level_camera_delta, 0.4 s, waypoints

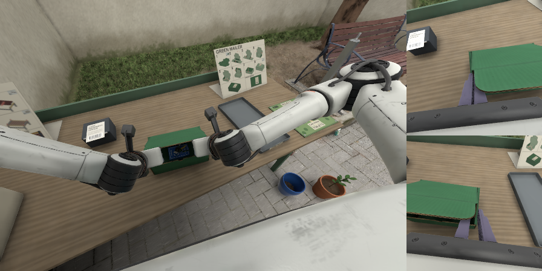R 8 421 327, -20 74 65, 96 1 28, 18. L -207 442 279, -19 75 64, 95 -2 30, 2. Base. Camera 566, 0 77 64, 100 0 0

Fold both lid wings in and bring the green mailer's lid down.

R547470503482487485515 L500500500501500500498
